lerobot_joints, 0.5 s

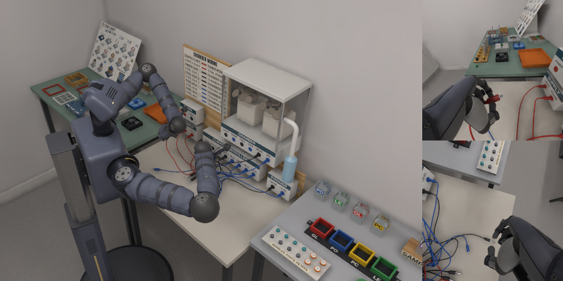R joints 112 63 -106 132 -87 83 -16, 414 -201 1030, 18 60 -78, 0 -79 -61, 9, tips 18 30 106, 18 64 108, 7 43 74, -10 40 66, -22 39 60. L joints 114 21 -123 118 -77 104 44, 411 209 999, 36 28 -89, 62 -79 0, 0, tips 18 -37 104, 20 -58 108, 6 -45 62, -10 -44 56, -22 -42 51. Torso joints 702. Base. Camera -143 -1209 2133, 39 69 -61, 88 -48 1
{"right_j1.pos": 112.4, "right_j2.pos": 63.2, "right_j3.pos": -106.3, "right_j4.pos": 131.9, "right_j5.pos": -87.4, "right_j6.pos": 82.8, "right_j7.pos": -16.2, "right_grip.pos": 9, "right_thumb_x.pos": 17.6, "right_thumb_y.pos": 29.8, "right_thumb_z.pos": 106.2, "right_index_x.pos": 17.5, "right_index_y.pos": 64.2, "right_index_z.pos": 108.1, "right_middle_x.pos": 6.7, "right_middle_y.pos": 43.2, "right_middle_z.pos": 73.6, "right_ring_x.pos": -10.2, "right_ring_y.pos": 40.0, "right_ring_z.pos": 66.0, "right_little_x.pos": -21.6, "right_little_y.pos": 38.6, "right_little_z.pos": 59.6, "left_j1.pos": 114.3, "left_j2.pos": 21.5, "left_j3.pos": -123.4, "left_j4.pos": 118.0, "left_j5.pos": -76.6, "left_j6.pos": 104.0, "left_j7.pos": 43.8, "left_grip.pos": 0, "left_thumb_x.pos": 18.0, "left_thumb_y.pos": -37.3, "left_thumb_z.pos": 104.2, "left_index_x.pos": 19.7, "left_index_y.pos": -58.4, "left_index_z.pos": 108.1, "left_middle_x.pos": 6.2, "left_middle_y.pos": -45.4, "left_middle_z.pos": 62.3, "left_ring_x.pos": -10.2, "left_ring_y.pos": -43.7, "left_ring_z.pos": 56.0, "left_little_x.pos": -22.5, "left_little_y.pos": -41.6, "left_little_z.pos": 50.8, "t1.pos": 701.6, "forward.pos": 0.0, "left.pos": 0.0, "turn_left.pos": 0.0}

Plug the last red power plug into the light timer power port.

{"right_j1.pos": 112.5, "right_j2.pos": 63.1, "right_j3.pos": -106.2, "right_j4.pos": 131.8, "right_j5.pos": -87.3, "right_j6.pos": 83.0, "right_j7.pos": -16.1, "right_grip.pos": 10, "right_thumb_x.pos": 17.4, "right_thumb_y.pos": 30.3, "right_thumb_z.pos": 106.3, "right_index_x.pos": 17.2, "right_index_y.pos": 64.1, "right_index_z.pos": 108.1, "right_middle_x.pos": 6.6, "right_middle_y.pos": 43.3, "right_middle_z.pos": 73.8, "right_ring_x.pos": -10.3, "right_ring_y.pos": 39.9, "right_ring_z.pos": 66.0, "right_little_x.pos": -21.1, "right_little_y.pos": 39.1, "right_little_z.pos": 59.2, "left_j1.pos": 132.7, "left_j2.pos": 39.0, "left_j3.pos": -127.0, "left_j4.pos": 126.4, "left_j5.pos": -82.1, "left_j6.pos": 108.1, "left_j7.pos": 18.0, "left_grip.pos": 0, "left_thumb_x.pos": 22.2, "left_thumb_y.pos": -61.0, "left_thumb_z.pos": 89.8, "left_index_x.pos": 24.0, "left_index_y.pos": -34.1, "left_index_z.pos": 89.5, "left_middle_x.pos": 6.2, "left_middle_y.pos": -45.4, "left_middle_z.pos": 62.4, "left_ring_x.pos": -10.3, "left_ring_y.pos": -43.9, "left_ring_z.pos": 55.8, "left_little_x.pos": -21.5, "left_little_y.pos": -41.7, "left_little_z.pos": 50.6, "t1.pos": 701.0, "forward.pos": 0.1, "left.pos": 0.0, "turn_left.pos": 0.0}
